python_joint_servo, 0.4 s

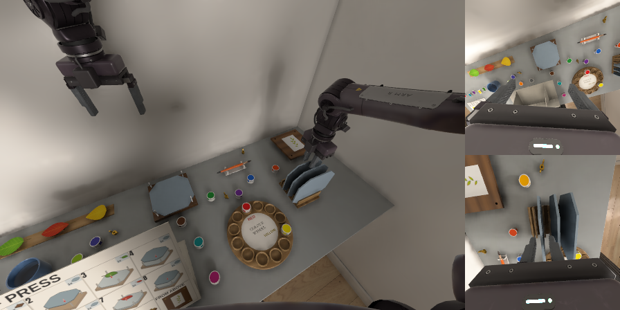R joints 109 42 -128 77 -68 19 14, 562 -329 191, 0 1 -100, -93 -36 0, 26. L joints 145 24 -142 77 -83 52 123, 539 262 461, 0 0 -100, 0 -100 0, 110. Torso joints 801. Base. Camera 135 -7 711, 68 -4 -74, -6 -100 0
right.servo_j([1.901, 0.734, -2.232, 1.351, -1.192, 0.333, 0.236])
right.gripper.move(0.026)
left.servo_j([2.534, 0.418, -2.473, 1.347, -1.456, 0.901, 2.142])
left.gripper.move(0.110)
torso.move(0.801)
base.move(0.000, 0.000, 0.000)

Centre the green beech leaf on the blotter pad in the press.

right.servo_j([1.884, 0.735, -2.233, 1.350, -1.176, 0.324, 0.232])
left.servo_j([2.535, 0.419, -2.473, 1.349, -1.456, 0.900, 2.144])
